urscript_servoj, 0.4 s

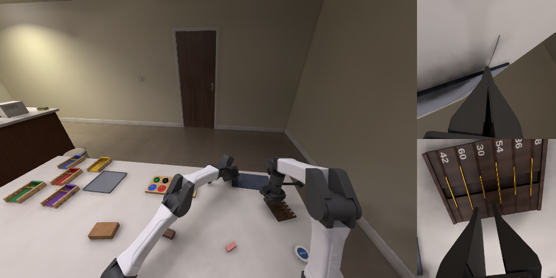R joints 3 21 97 65 89 -104, 422 -321 46, -4 1 -100, -95 -30 3, 17. L joints 37 67 40 24 85 -50, 618 -93 12, 55 -52 -65, 82 18 55, 0. Camera -69 5 672, 87 5 -48, 5 -100 0
servoj([0.0540, 0.3656, 1.6853, 1.1293, 1.5576, -1.8191]) # right
rq_move(197) # right
servoj([0.6416, 1.1660, 0.7007, 0.4176, 1.4839, -0.8774]) # left
rq_move(255) # left

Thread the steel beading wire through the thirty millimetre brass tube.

servoj([0.6500, 1.1642, 0.6414, 0.5647, 1.5195, -0.8150]) # left
